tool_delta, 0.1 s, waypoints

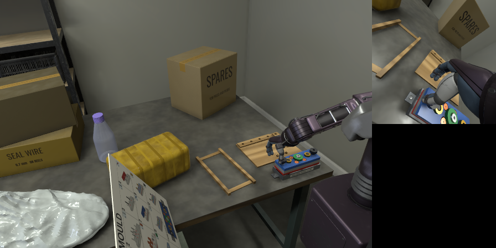R 299 664 812, 0 100 0, -34 0 94, 44, tips 12 7 104, 19 63 105, 6 64 106, -8 34 55, -18 32 50. Base. Camera 741, -4 52 85, 100 7 0

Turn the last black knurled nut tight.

R473515501500501501490t504511500i500500500m500500500r500500500l500500500
